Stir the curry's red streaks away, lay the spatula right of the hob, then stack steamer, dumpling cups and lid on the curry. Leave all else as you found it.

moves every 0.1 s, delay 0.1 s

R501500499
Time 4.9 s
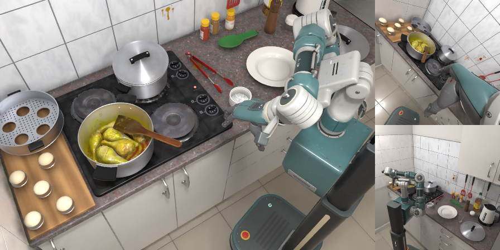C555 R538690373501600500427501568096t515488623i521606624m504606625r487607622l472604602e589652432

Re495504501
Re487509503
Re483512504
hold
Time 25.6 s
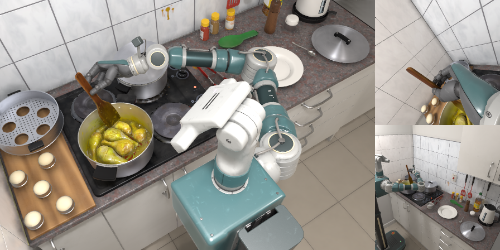C555 R429693416445528421418500557002t515539624i524556625m510556625r490543556l478542551e558694439

Rm495482490
hold
hold
hold
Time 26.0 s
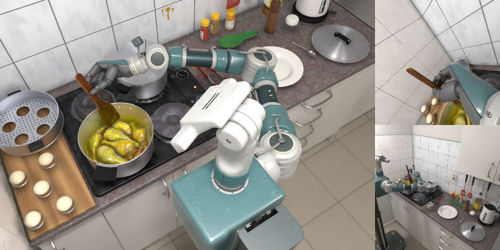C555 R429693416445528421418500557002t514539624i524556625m506556625r490543556l478542551e558694439

hold
hold
hold
hold
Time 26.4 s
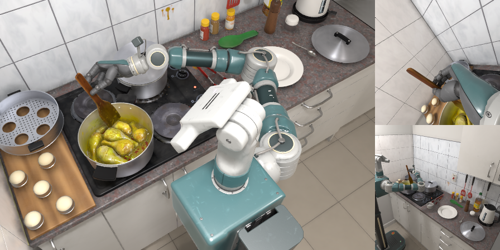C555 R429693416445528421418500557002t514539624i524556625m506556625r490543556l478542551e558694439

hold
hold
hold
hold
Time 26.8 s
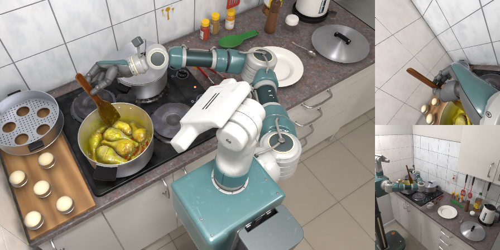C555 R429693416445528421418500557002t514539624i524556625m506556625r490543556l478542551e558694439

hold
hold
hold
hold
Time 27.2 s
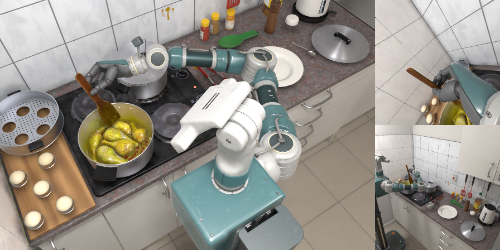C555 R429693416445528421418500557002t514539624i524556625m506556625r490543556l478542551e558694439

hold
hold
Rt503528487i497487495
hold
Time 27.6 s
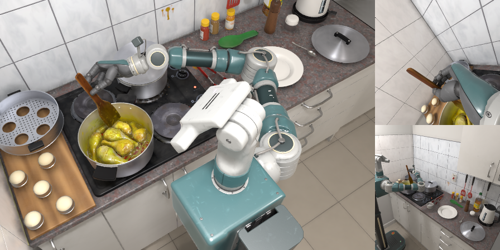C555 R429693416445528421418500557002t514539624i524556625m506556625r490543556l478542551e558694439

hold
hold
hold
hold
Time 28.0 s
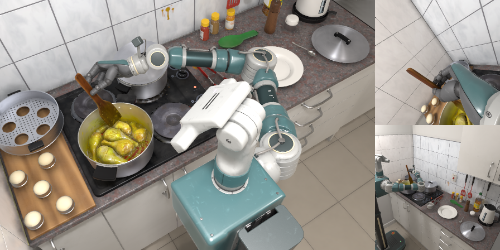C555 R429693416445528421418500557002t514539624i524556625m506556625r490543556l478542551e558694439

R501500497
R508500490500499500500
R518500480500497500500
R528501470501496499500e523496499
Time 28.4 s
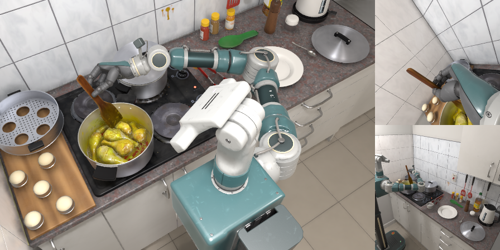C555 R433693412447528420417500555002t514539624i524556625m506556625r490543556l478542551e562693439

R535502463501495499500e528493498
R537504460501495500500e531495497
R534508462500495499500e527498496
R523517473500496499500e517506496
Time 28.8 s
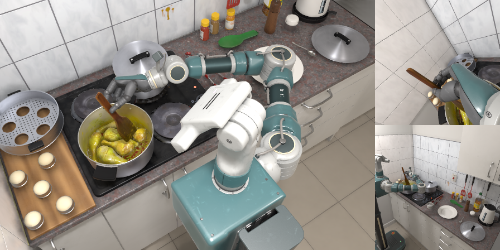C555 R449695397452529417413500550002t514539624i524556625m506556625r490543556l478542551e575690438

R511526486
R503529494
R500526497501499500500
R500520497
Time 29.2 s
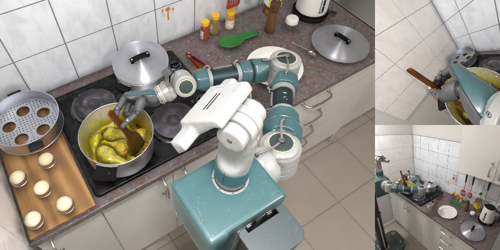C555 R452706393454529416412500548002t514539624i524556625m506556625r490543556l478542551e577697437

R500514497
R499511498
R500510499
R504507502
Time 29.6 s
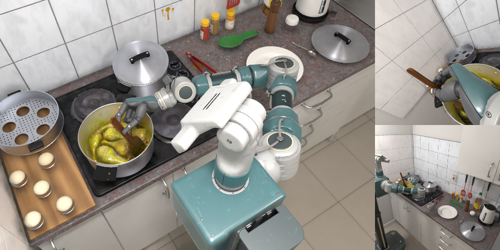C555 R452712393454529416412500548002t514539624i524556625m506556625r490543556l478542551e577701436

R508505506
R503502510
R494500512
R486499507
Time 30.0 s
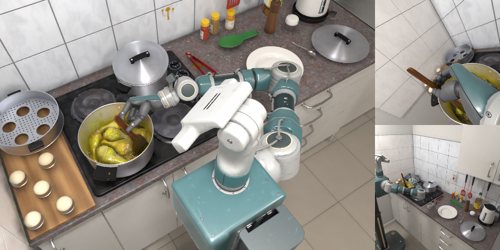C555 R453713398454529416412500548002t514539624i524556625m506556625r490543556l478542551e579705435

R482499501
R483499492e484493505
R486500486
R493499482
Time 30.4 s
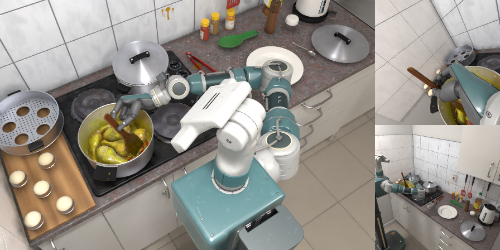C555 R446713396455529416412500548002t514539624i524556625m506555625r490543556l478542551e572702437

R499499480
R507499482
R512500486
R516500493
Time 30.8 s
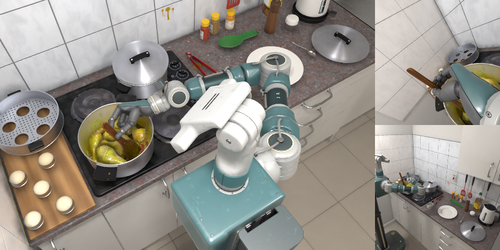C555 R449713390454530416412500548002t514539624i524556625m506555625r490543556l478542551e573696438

R517500500
R514500508
R509500513
R502499515
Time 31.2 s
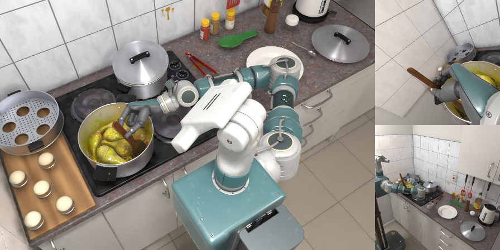C555 R455713393454530416412500548002t514539624i524556625m506555625r490543556l478542551e580701435

R495499515
R488500511
R483500506
R482500498
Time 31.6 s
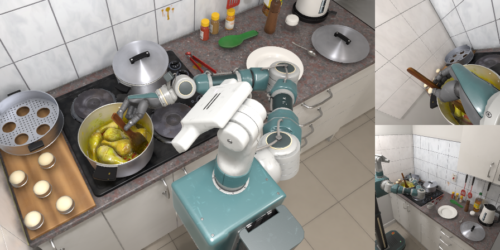C555 R451713399455529416412500548002t514539624i524556625m506555625r490543556l478542551e577705435

R484499490
R489499484e487490504
R495499481e492485504
R502500481t504528487i497486494m499482489e499485503
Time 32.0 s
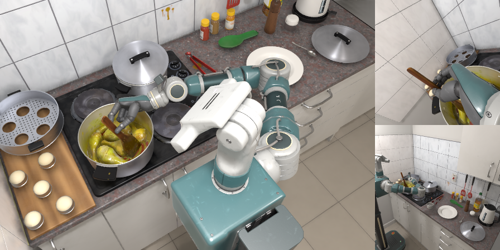C555 R446713394455530416412500548002t514539624i524556625m506555625r490543556l478542551e571700437

R508499483e504488501
R514499489e512492499
R517500495
R516500503
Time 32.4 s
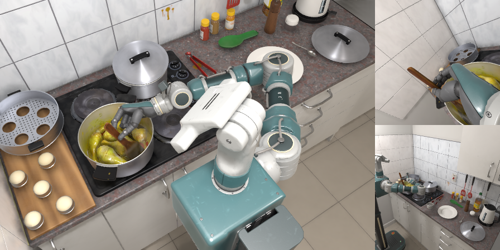C555 R451713390454530416412500548002t515538624i523556625m506555625r490543556l478542551e575696437

R513500509
R506500514
R500499516
R494499514
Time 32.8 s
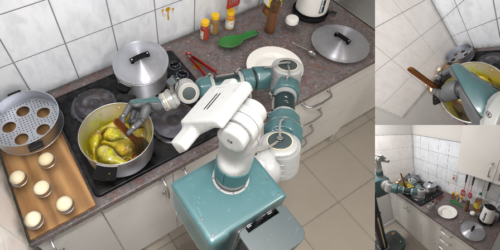C555 R455713396454530416412500548002t515538624i523556625m506555625r490543556l478542551e580703435

R490500510
R492500505
hold
hold
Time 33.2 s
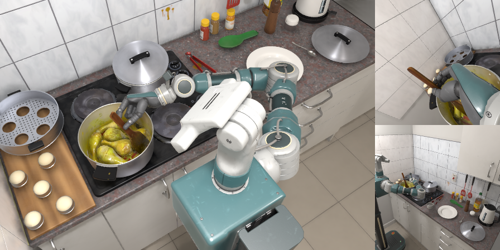C555 R452713399455529416412500548002t515538624i523556625m506555625r490543556l478542551e578705435

hold
hold
hold
hold
